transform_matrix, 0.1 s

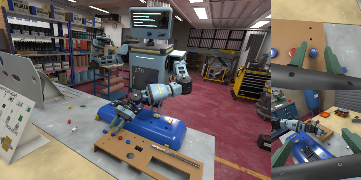R 345 -220 452, 57 77 -29, 81 -58 5, 110. L 666 132 42, 75 -16 -65, -20 -98 0, 39. Base. Camera 1153 510 479, -83 -46 -33, -50 86 8
right matrix: 0.130 0.813 0.567 0.345 0.268 -0.579 0.770 -0.220 0.955 0.052 -0.293 0.452; gripper: 0.110
left matrix: 0.632 -0.203 0.748 0.666 -0.130 -0.979 -0.156 0.132 0.764 0.002 -0.646 0.042; gripper: 0.039
base: 0.000 0.000 0.000

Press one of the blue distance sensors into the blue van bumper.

left matrix: 0.632 -0.203 0.748 0.669 -0.130 -0.979 -0.156 0.131 0.764 0.002 -0.646 0.029; gripper: 0.036
